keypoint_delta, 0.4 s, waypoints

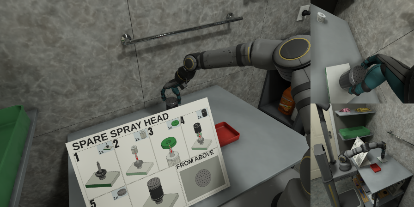R 27 446 688, 2 100 0, -83 2 56, 64, tips 12 1 105, 18 77 105, 3 78 106. Base. Camera 575, -6 55 83, 99 10 0

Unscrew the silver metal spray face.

R500500500431500468563498533t500501500i500500500m500500500 B500500500
